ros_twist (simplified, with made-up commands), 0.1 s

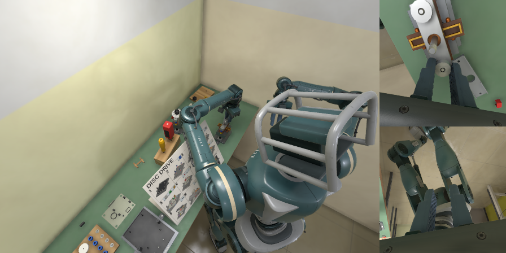R 321 -235 195, -47 18 -87, -36 -93 0, 20. L 475 -47 131, 0 0 -100, 99 13 0, 20. Base. Camera -100 368 958, 57 -18 -80, -31 -95 -1

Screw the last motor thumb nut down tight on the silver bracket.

right_twist: {linear: {x: 0.000, y: 0.000, z: 0.000}, angular: {x: 0.00, y: 0.00, z: 0.00}}
right_gripper: {position: 0.020}
left_twist: {linear: {x: 0.000, y: 0.000, z: 0.000}, angular: {x: 0.00, y: 0.00, z: -2.08}}
left_gripper: {position: 0.000}
cmd_vel: {linear: {x: 0.000, y: 0.000}, angular: {z: 0.00}}
